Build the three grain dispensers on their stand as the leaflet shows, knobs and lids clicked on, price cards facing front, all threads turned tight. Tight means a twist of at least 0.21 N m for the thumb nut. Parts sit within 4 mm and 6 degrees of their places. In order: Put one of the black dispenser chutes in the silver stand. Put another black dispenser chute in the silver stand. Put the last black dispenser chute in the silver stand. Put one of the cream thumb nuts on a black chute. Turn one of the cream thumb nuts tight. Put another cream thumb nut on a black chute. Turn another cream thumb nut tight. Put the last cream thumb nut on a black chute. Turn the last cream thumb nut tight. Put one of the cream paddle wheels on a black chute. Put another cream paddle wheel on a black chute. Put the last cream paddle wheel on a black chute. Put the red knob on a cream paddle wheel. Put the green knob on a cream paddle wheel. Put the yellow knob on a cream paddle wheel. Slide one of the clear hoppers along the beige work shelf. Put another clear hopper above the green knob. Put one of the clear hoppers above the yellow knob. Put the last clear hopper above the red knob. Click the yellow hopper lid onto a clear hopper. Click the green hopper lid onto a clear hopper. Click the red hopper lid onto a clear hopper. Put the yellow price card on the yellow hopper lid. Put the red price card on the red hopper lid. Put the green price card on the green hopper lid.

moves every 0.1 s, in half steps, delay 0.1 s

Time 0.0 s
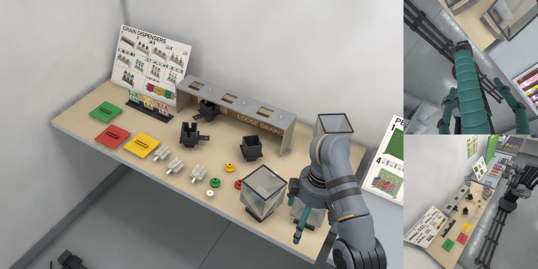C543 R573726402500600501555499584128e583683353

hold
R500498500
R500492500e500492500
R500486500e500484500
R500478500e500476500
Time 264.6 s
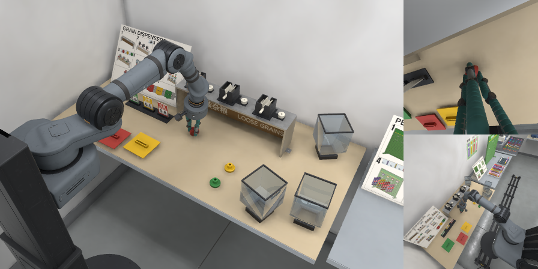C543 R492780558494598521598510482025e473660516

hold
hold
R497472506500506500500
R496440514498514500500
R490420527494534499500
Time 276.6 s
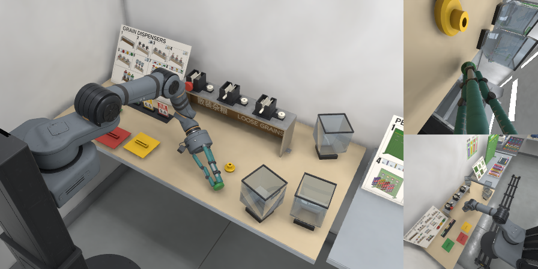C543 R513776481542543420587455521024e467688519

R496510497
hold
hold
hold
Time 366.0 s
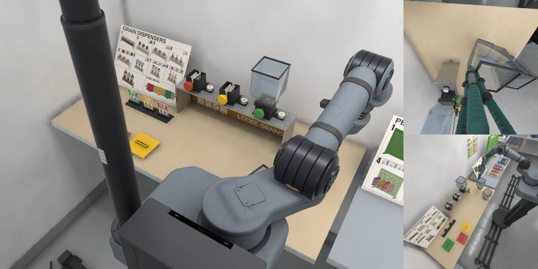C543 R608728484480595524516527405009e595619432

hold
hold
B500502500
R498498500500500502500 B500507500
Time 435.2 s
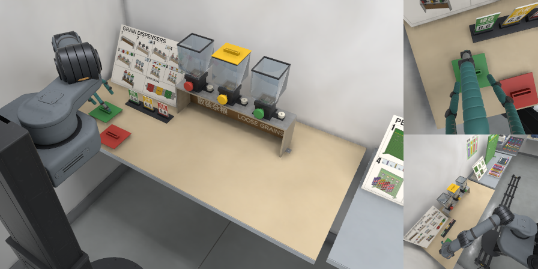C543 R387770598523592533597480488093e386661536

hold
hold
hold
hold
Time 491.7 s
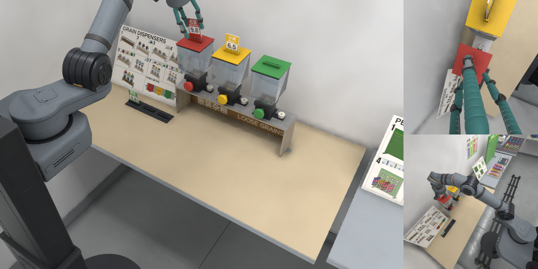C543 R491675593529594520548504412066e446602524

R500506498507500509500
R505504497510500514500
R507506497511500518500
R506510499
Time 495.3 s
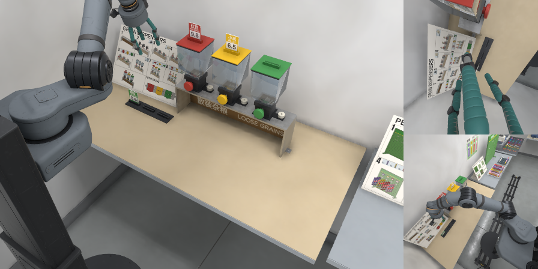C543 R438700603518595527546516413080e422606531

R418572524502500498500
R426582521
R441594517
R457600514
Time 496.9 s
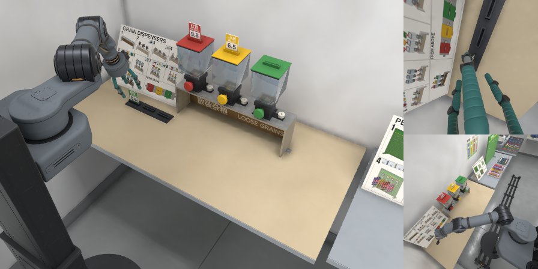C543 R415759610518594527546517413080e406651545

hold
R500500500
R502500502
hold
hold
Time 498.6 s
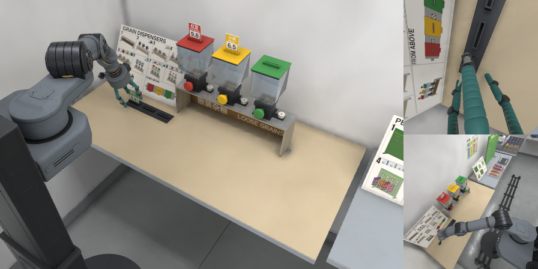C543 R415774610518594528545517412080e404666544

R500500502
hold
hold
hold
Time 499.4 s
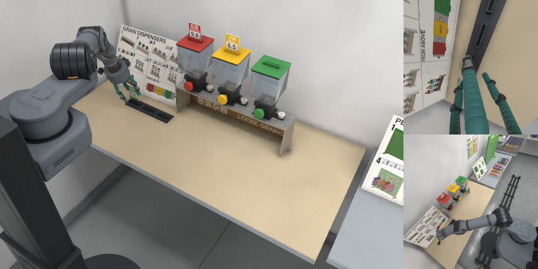C543 R415766611518594528545518412066e405660545

hold
hold
hold
hold
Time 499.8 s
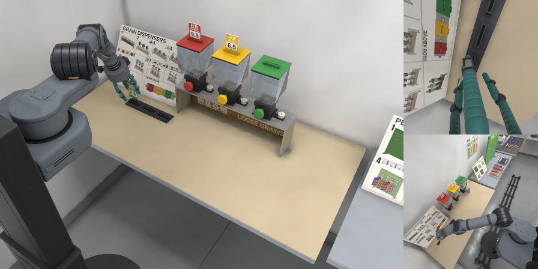C543 R415766611518594528545517412066e405658545

B500497500
R500500500 B500488500
B500476500
B500463500
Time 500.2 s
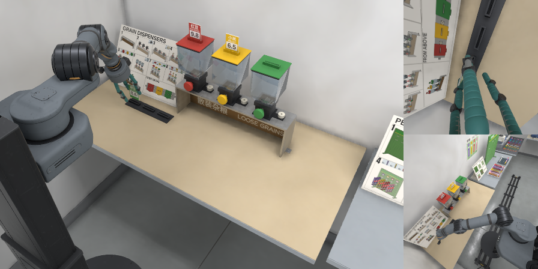C543 R417766609519594528545517412066e407658544

B501452499
B501445499
B500440499
B500438500
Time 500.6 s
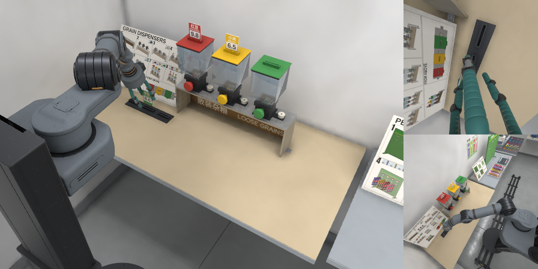C543 R437766597518594528545517412066e424658533

B501438500
B501441499
B500447499
B501455500
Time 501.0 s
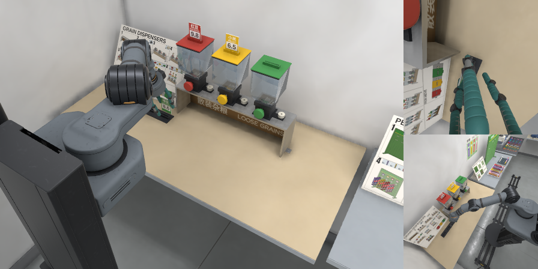C543 R462766580518594528544517412066e451658515

B501466500
B500478500
B500490500
hold
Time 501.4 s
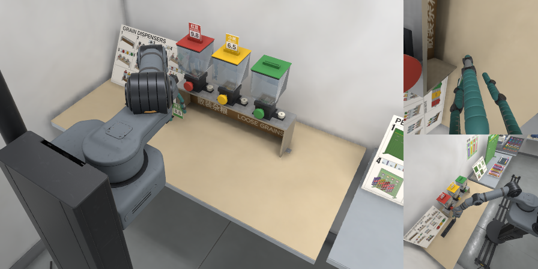C543 R471766574518594528545518412066e460658510

hold
hold
hold
hold
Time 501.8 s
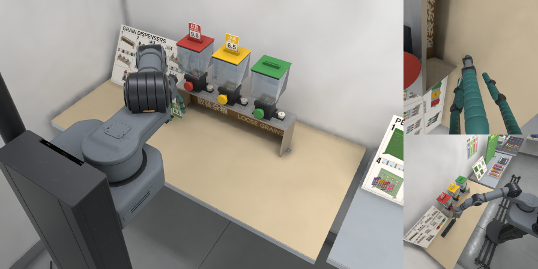C543 R470766575518594528545517412066e460658510

hold
hold
R521474483
R543444466498500498500
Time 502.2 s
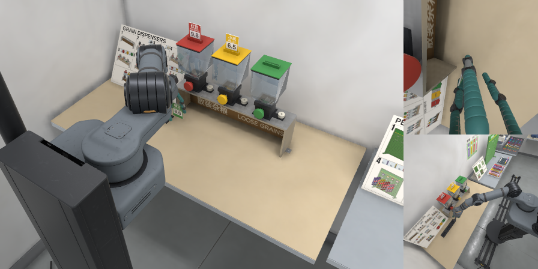C543 R470765574518594528545517412066e460658509

R560428452498500498500
R560424448498500498500
R560424450496500497500
R558424452
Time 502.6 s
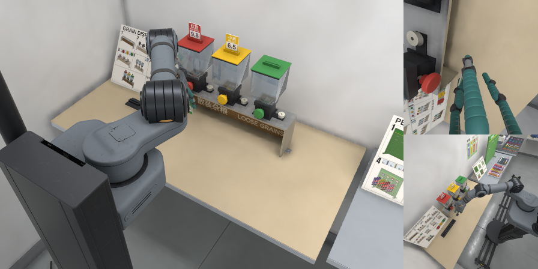C543 R483750564520594528545516412066e470641504

R558426450496500497500
R560424448494500497500
R560424448
R560424450496502497500
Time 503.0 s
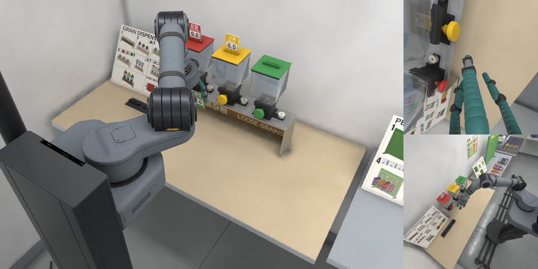C543 R497731552522594526546514412066e481619492

R560424450
R560424450496500497500
R560424450494500497500
R560424450
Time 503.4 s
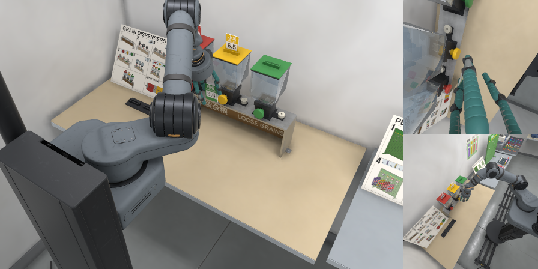C543 R508716543524594526546513412066e487607484

R560426450496500497500
R560426450497500495500
R558424450
R560424450496502497500
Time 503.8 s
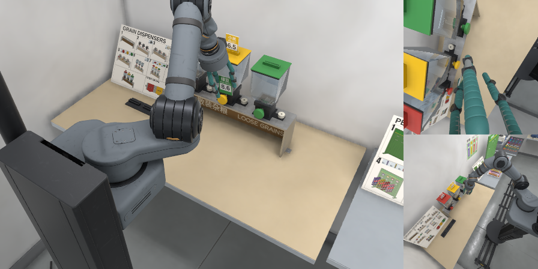C543 R521699532526593524546510412066e493593472

R562424453
R565426459496500497500
R570430478496500497500
R573438501496500497500
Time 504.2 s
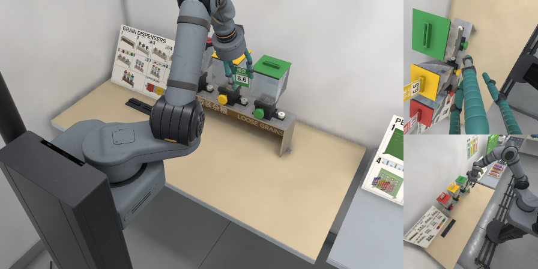C543 R535683523528593523546508412066e499583460

R574454531
R574468558498500498500
R569484577499500496500
R562494584499502494500
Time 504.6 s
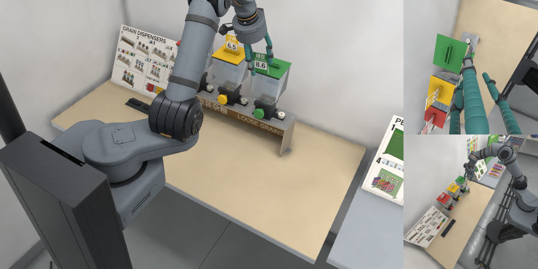C543 R551673531528594521547506412066e505585463

R553500579
R543500567499500496500
R525500538
hold
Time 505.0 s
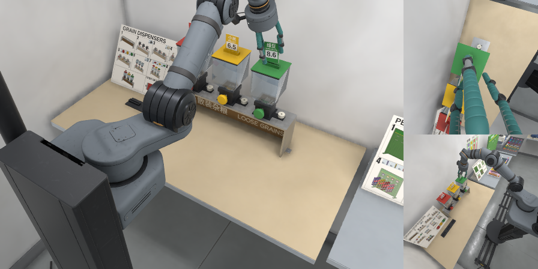C543 R562673546529594519546504411066e510599480

R502496500503500496500
R500496498
hold
hold
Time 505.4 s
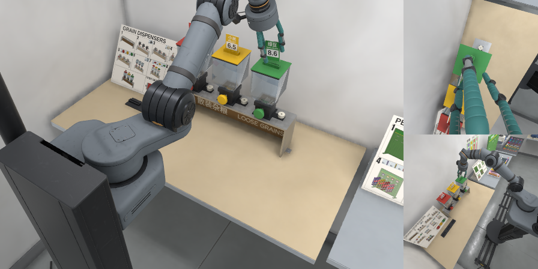C543 R562673546531593520546504411066e510600481

hold
hold
hold
hold
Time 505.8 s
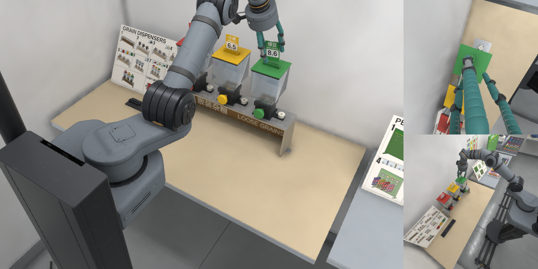C543 R562673546531593520546504411066e510600481

R500504500500498502500
R498508498500496502500
R500514498
R500516498
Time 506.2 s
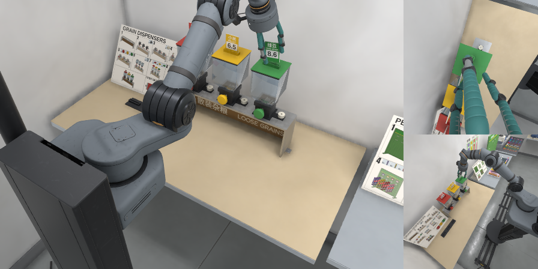C543 R562674546530593521548504412066e510600480

R500512500503500505500
R500506502508500511500
R504504499510500516500
R507506495512500516500
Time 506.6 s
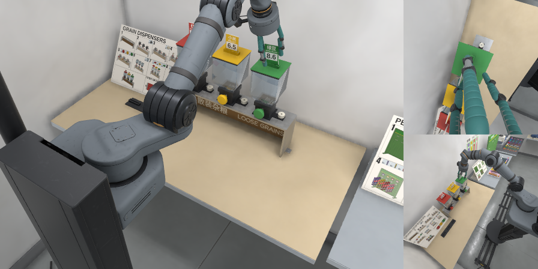C543 R562677546525594524547510413066e512600479

R505510497508498511500
R502512498
R500510502
hold
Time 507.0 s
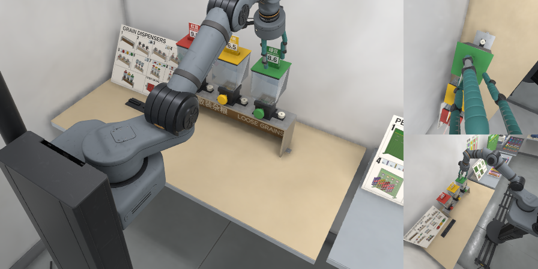C543 R563679545519594528547517413066e516602476

R500500500
hold
hold
hold
hold
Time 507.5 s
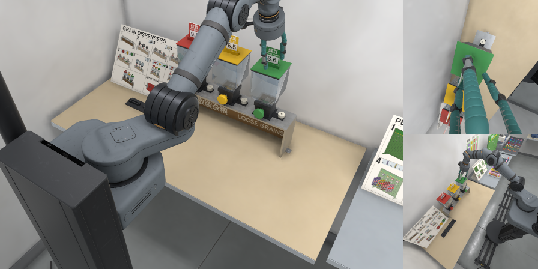C543 R563679546519594528547517413066e516602477

R500502500
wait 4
R500502500498500500514
hold
R500502500500500500500
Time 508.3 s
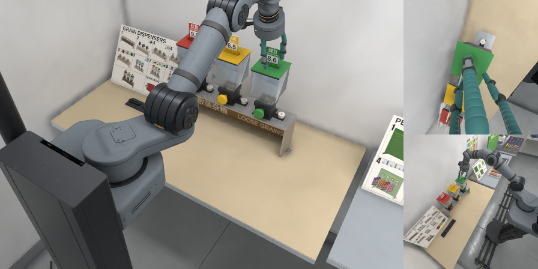C543 R563679545519594528547516413067e516602477

R500500500
hold
hold
hold
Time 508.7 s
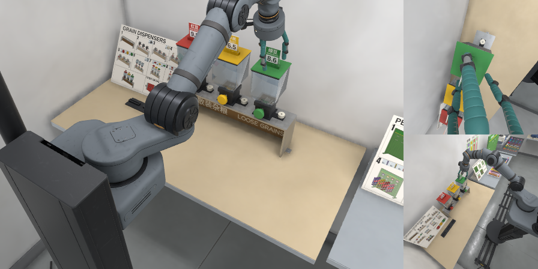C543 R563679545519594528547516413080e516602477

hold
hold
R500500500500500500485
hold
hold
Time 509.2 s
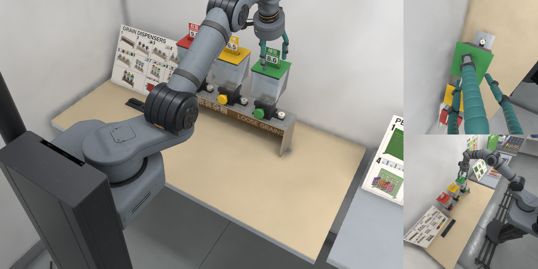C543 R563679546519594528547516413078e516602477

hold
hold
hold
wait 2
R500498500498502502500
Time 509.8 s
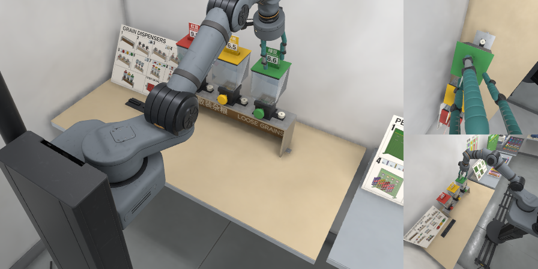C543 R563679546519594528547516413066e516602477

R500498502495502503500
R501500504493500503500
R504500503494500501500
hold
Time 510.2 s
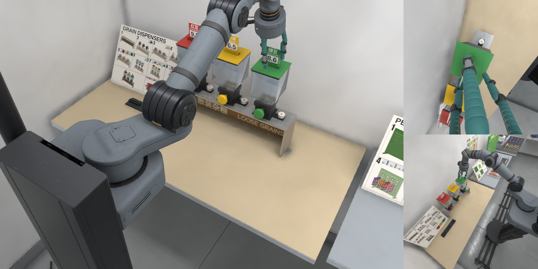C543 R563679546517595525546514413066e516604479

hold
hold
R500500500
hold
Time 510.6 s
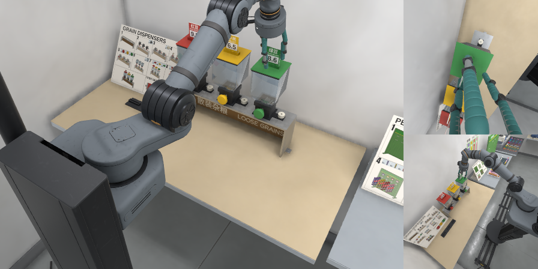C543 R564679546517596524546514412066e517605481

hold
hold
R500500500500502500514
hold
hold
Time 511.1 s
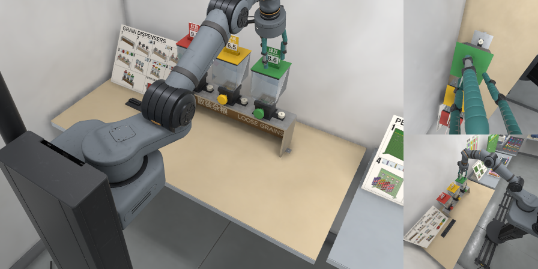C543 R563679546517596524546514412066e516605481

hold
hold
hold
hold
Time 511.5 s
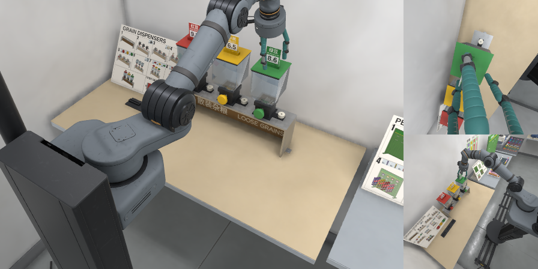C543 R563679546517596524546513412080e516605481

hold
hold
R493464491
R486432484
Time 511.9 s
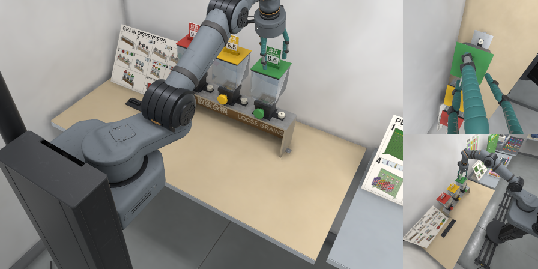C543 R563679546517596524546513412080e516605481

R479428481
R468450483
R449480490
R430512494
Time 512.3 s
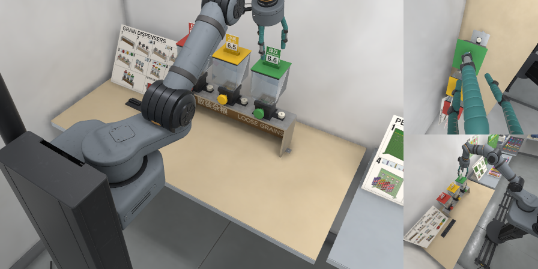C543 R559666543518595524546514412080e513596476

R410538497e460472482
R397552499e457482488
R393558500e454486497
R391560502e453492503
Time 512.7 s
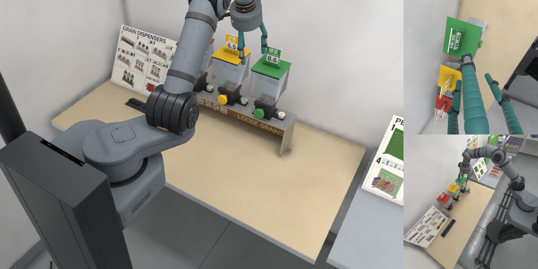C543 R540673542518595524546514412080e503589472

R393562502
R395558500
R395558500
R397556501
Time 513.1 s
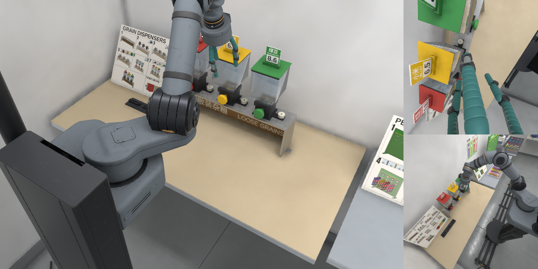C543 R517686543518595524546514412080e493589474

R411548501498498500500
R431538500
R464520501
hold
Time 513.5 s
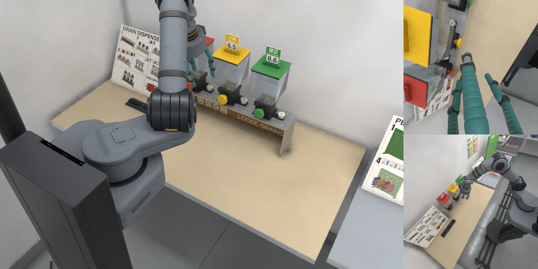C543 R497696543518596523546513412080e483591478

hold
R502500500
hold
hold
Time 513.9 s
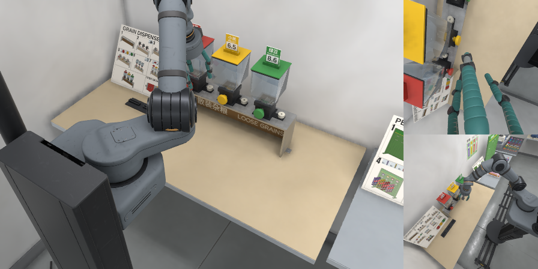C543 R496697543517596523546513412080e482591479

hold
hold
hold
hold
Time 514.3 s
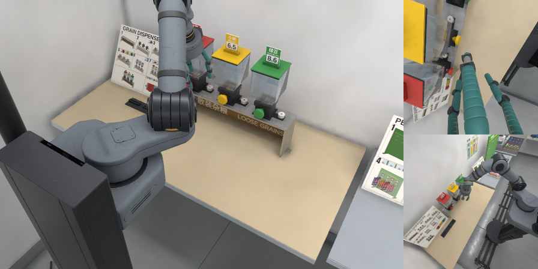C543 R496697543517596523546513412080e482591479

hold
hold
hold
hold
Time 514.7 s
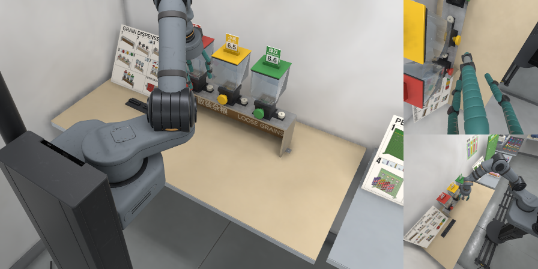C543 R496697543517596523546513412080e482591479

done
